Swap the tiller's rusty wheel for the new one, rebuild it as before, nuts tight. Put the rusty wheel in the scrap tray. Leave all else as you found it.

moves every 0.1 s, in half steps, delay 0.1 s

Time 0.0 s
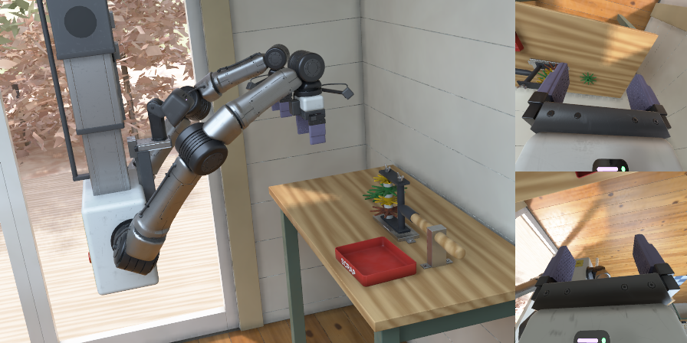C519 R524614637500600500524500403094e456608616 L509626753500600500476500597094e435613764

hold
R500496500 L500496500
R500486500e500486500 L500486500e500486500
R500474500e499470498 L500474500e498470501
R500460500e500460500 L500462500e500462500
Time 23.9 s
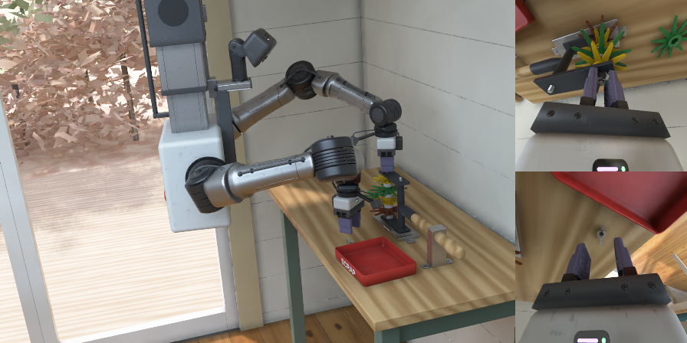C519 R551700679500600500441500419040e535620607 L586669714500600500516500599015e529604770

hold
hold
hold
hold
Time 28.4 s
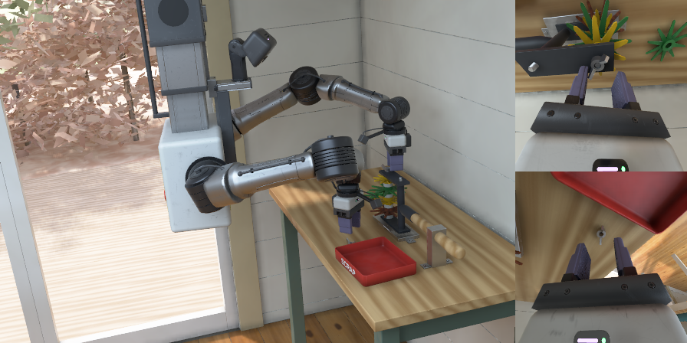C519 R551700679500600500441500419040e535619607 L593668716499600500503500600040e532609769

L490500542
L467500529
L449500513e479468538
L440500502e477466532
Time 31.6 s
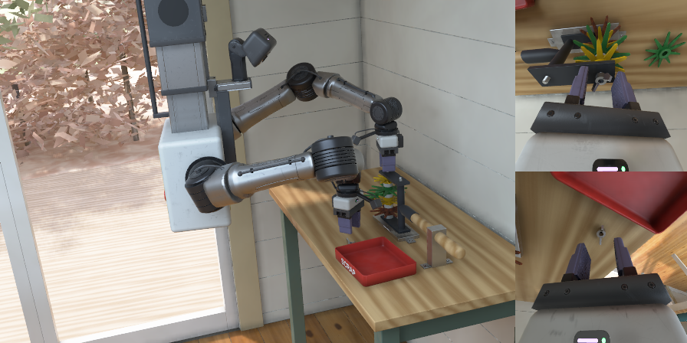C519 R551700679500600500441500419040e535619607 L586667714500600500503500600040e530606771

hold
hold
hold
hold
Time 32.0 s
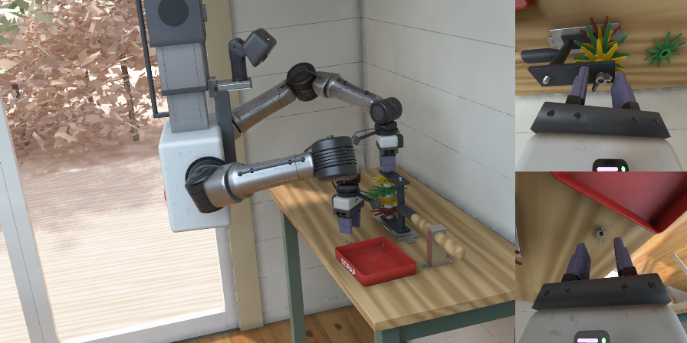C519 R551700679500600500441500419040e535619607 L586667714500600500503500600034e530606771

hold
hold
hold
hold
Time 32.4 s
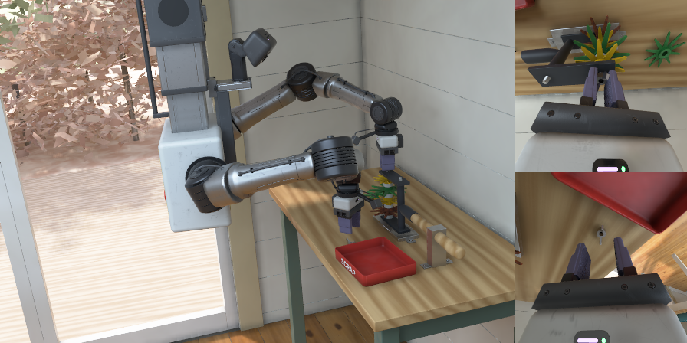C519 R551700679500600500441500419040e535619607 L586667714500600500503500600015e530606771

hold
L500490500e495490497
L498478501
L495470504500502500500
L485474510500504500500
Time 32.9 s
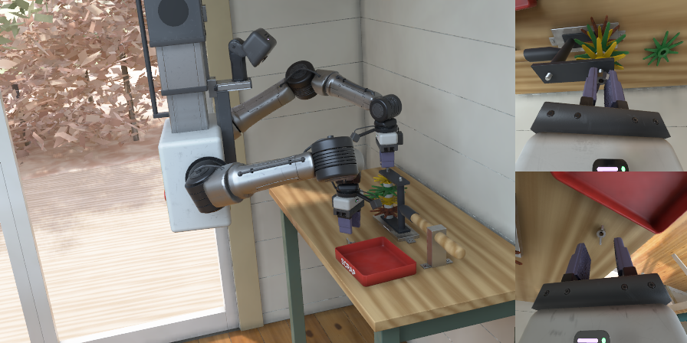C519 R551700679500600500441500419040e535619607 L586664714500600500503500600015e529604771

L461500521500510500500
L440530533500516500500e481482556
L429550539500520500500e481488562
R500498500 L427558541500522500500e483498562
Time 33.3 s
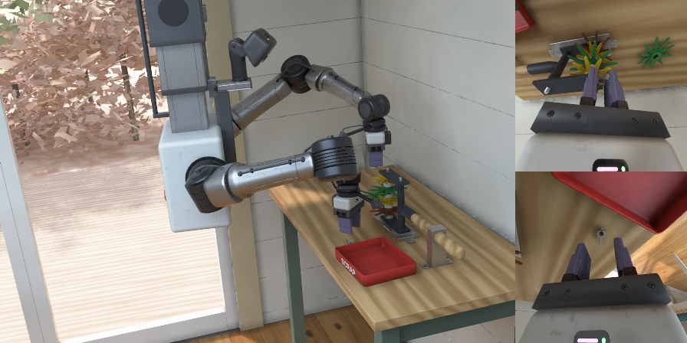C519 R551700679500600500441500419040e535619606 L576667719500600500513500599015e526600779

R500480500500502500500 L427562541500524500500e487506557
R503458500500506500516 L429566539500526503500e489510553
R509434505500516500500 L432568537500528503500
R520414512500524500500e483452508 L432570537500528500500
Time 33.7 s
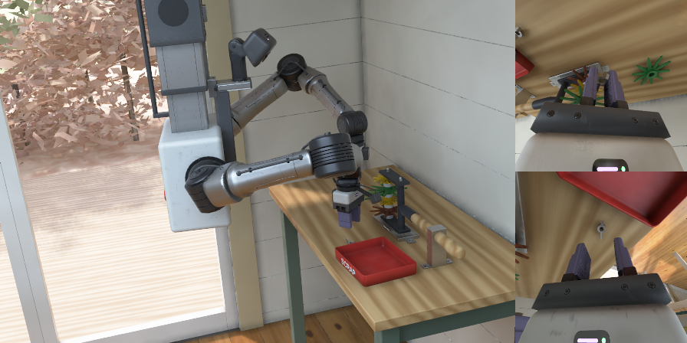C519 R551694679500600500438500421040e534617606 L560681728500600500531500595015e523601791

R537408524500532500500 L434572536500528500500
R552414533500536500500 L440576533501526502500e506548542
R567428541500538500500 L449580529501522502500e511562540
R577444548500540500500 L458578524500520500500e512570537
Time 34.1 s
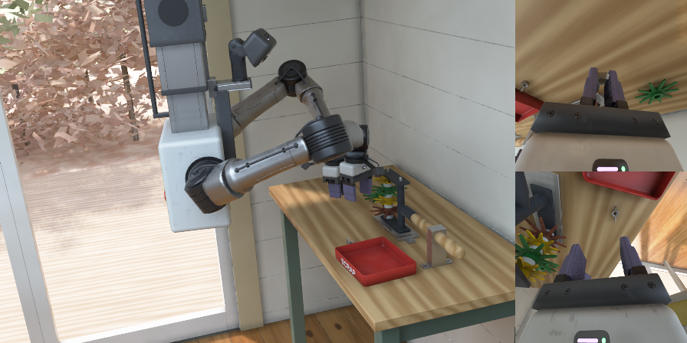C519 R560675685500600501421500439056e532607610 L547697736500600500550500587015e523608801

R584456553499538498500 L471566515500514500500e512562524
R585466554499536498500 L486550509500508500500e511542507
R587480553500534500500 L495534504500504500500e507528505
R581494550500528500500 L498520501e503524507
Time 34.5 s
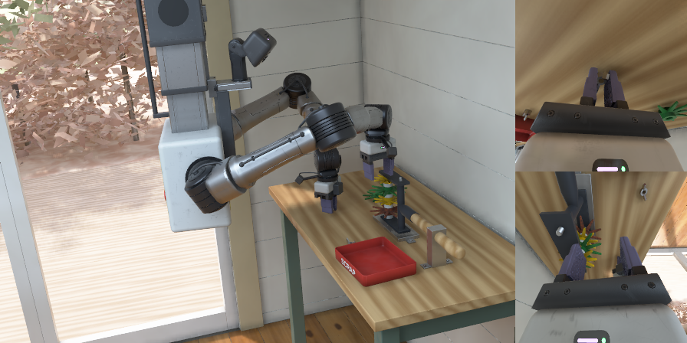C519 R579665696500600500407500464056e536605625 L541711738500600500558500582015e525620806

R555518536499518498500 L500510500
R525536515500508497500
R510538502
R503528500500500500460 L499502498500500500525
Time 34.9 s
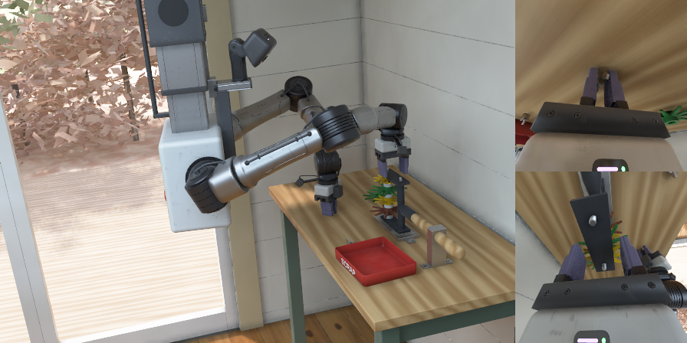C519 R589670703500600500403500475056e540610638 L541712739500600500558500581015e526623806

R500514500500500500460
R500506500500500500460
hold
R500500500500500500460
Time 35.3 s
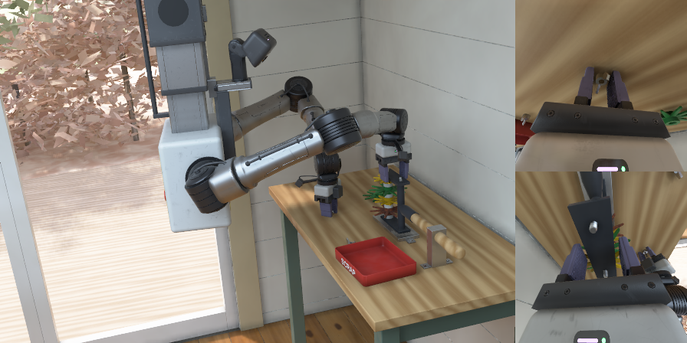C519 R589672703500600500403500475048e541612638 L541713738500600500558500581029e526624806

R500500500500500500460
R500500500500500500490
R500500500500500500490
R500500500500500500490
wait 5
R500488500 L500482500501494502500
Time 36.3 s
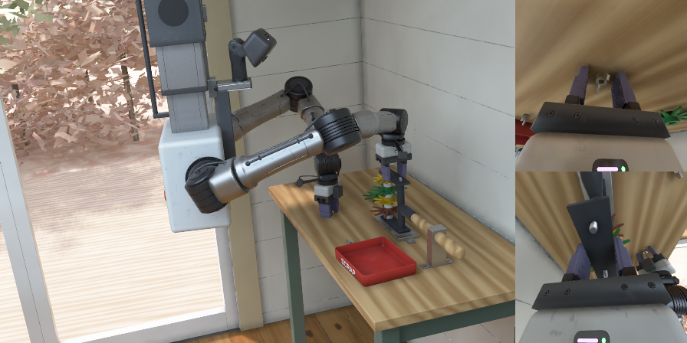C519 R589672703500600500403500475039e541612638 L541713738500600500558500581040e526624806

R500476500 L501460502503482507508
R500460500 L504444502509466514500
R502450499 L507436499509452518500
R504446492 L512436496509444524500e496470488
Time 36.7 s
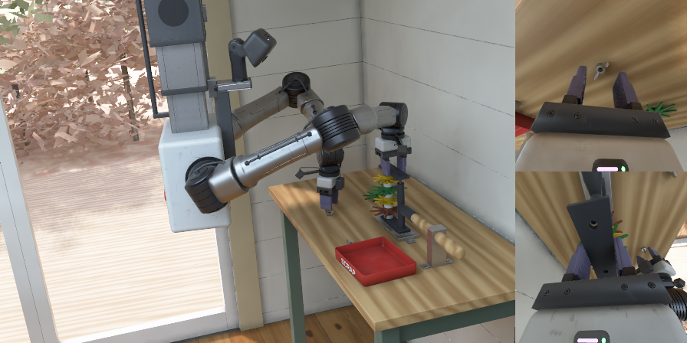C519 R589666703500600500403500475039e540610638 L542703739492600504542500591048e525620806

R509448482 L516440495506442526500e497476490
R525462454 L521446491503442526500
R541480426 L522450490500442526500
R548494413e496508460 L526454487497442525500
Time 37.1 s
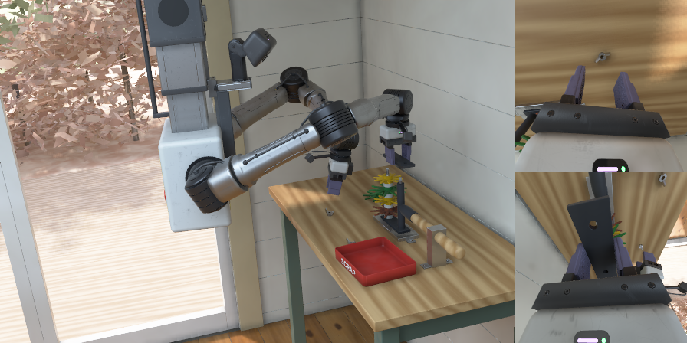C519 R593657695500600500403500475039e538606635 L545690737472596499498500600048e524614805

R548498410e498508463 L531460488496442527500
R548502410e499514464 L533464486493442526500
R549506409 L536466484489442524500e501524514
R548506413 L539468484486442521500e499536524
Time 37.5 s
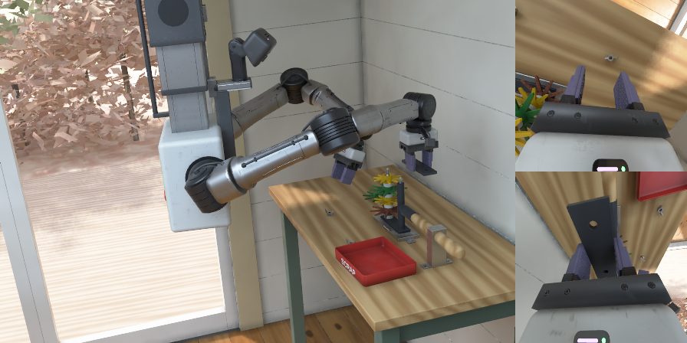C519 R603657675500600501403500475039e538608627 L552681734458588479455500589048e524615805

R546506417 L543470483485440520500
R536506433 L546472481481440518500e496536527
R526504453 L547472482480442516500e494546531
R514502476 L549474481477442513500e494560533
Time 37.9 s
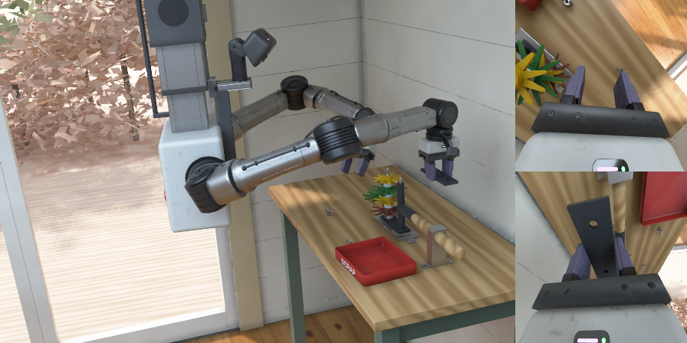C519 R612658659500600501403500475039e539613623 L562675730462578450420500560048e523623810

L552474478476442512500e493554529
L555476473473442509500e494540521
L559478471474440506500e492538519
L559484462474440503500e496528511
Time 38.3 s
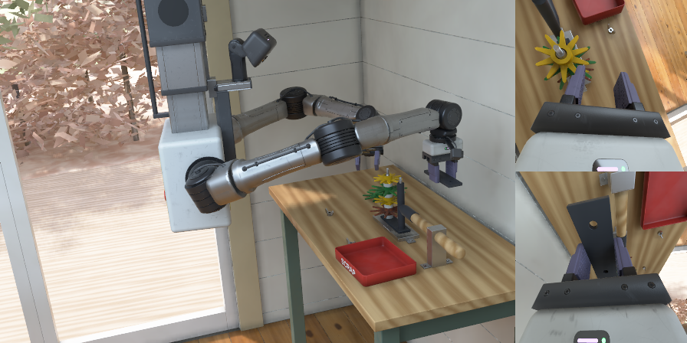C519 R613658657500600500403500475039e539614622 L574669725484563424402500520048e522633816

L559492455474442500500e503510497
L548504451479452496500e508500488
L533512455483464495500e512498483
L517514463490480498500
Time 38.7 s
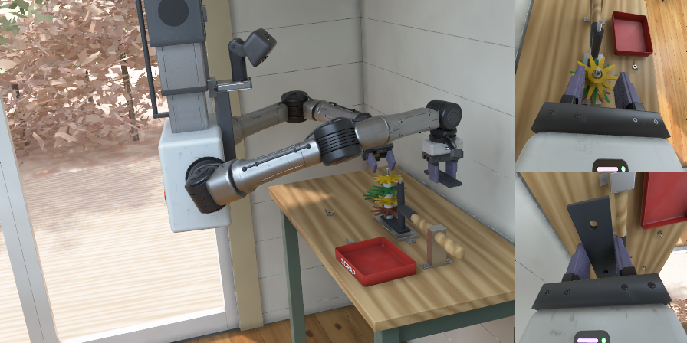C519 R613658657500600500403500475039e539614622 L585668715516549415402499481048e523637816

L505514475499494498460
L503508487502500499460
L500504497500500500460
hold
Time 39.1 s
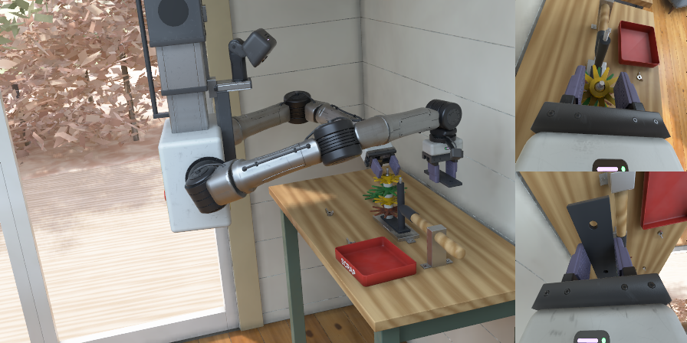C519 R613658657500600500403500475039e539614622 L587670711522547414403500475048e525637813

L500500500500500500460
L500500500502500499463
hold
hold
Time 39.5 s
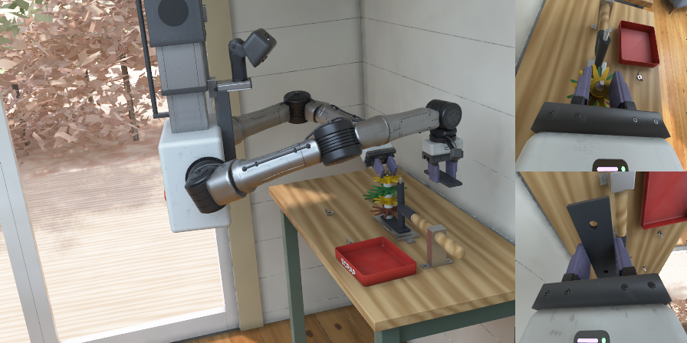C519 R613658657500600500403500475039e539614622 L587671711522547415403500475030e525637813

hold
hold
L500486500
L502468499
L502444499
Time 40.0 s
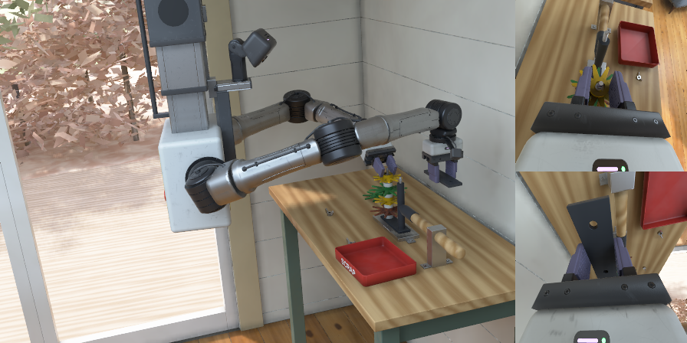C519 R613658657500600500403500475039e539614622 L587669711522547415403500475030e525636813

L500428500
L498420501
L493426498498502501500
L476460489498504501500
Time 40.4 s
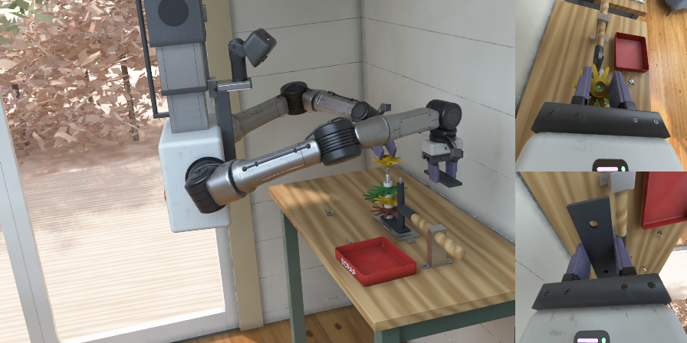C519 R613658657500600500403500475039e539614622 L586653711522547415403500475030e523628813

L454502478499504498500e491482508
L436538472499508498500e493494508
L426558469500510500500e498508507
L426570469501512502500e504520502
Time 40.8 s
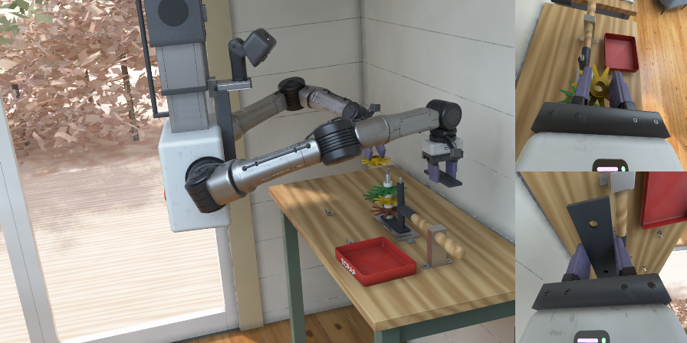C519 R613658657500600500403500475039e539614622 L575655706518547413402500480030e522624813

L429574470500512500500
L436580475500512500500
L446586477500510500500
L462592485500510500500
